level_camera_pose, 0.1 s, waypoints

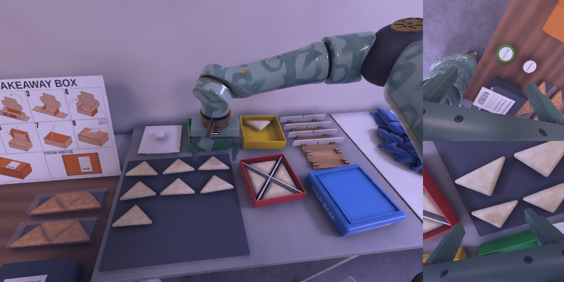R 8 404 338, 0 100 0, -100 0 1, 97. L -463 316 -68, 1 100 -1, -35 1 94, 110. Base. Head -21 46. Camera 471, 0 71 70, 100 0 0
R502601335500600500400500501097 L384579233501600499465501594110 B500500500 E500500

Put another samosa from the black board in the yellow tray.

R502608338500600500400500501097 E501500
